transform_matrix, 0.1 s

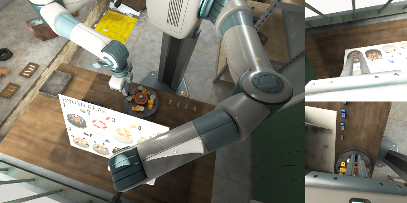R 513 38 122, 0 0 -100, -95 -32 0, 11. L 750 300 165, 0 0 -100, 32 -95 0, 20. Base. Camera 729 333 746, -37 -23 -90, -58 81 3
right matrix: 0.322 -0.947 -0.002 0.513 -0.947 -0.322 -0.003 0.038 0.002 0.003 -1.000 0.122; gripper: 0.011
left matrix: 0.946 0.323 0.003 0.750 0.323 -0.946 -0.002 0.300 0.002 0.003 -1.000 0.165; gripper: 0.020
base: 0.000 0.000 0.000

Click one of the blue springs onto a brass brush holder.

right matrix: 0.322 -0.947 -0.001 0.513 -0.947 -0.322 -0.002 0.037 0.001 0.002 -1.000 0.120; gripper: 0.000
left matrix: 0.946 0.323 0.003 0.750 0.323 -0.946 -0.001 0.300 0.002 0.002 -1.000 0.165
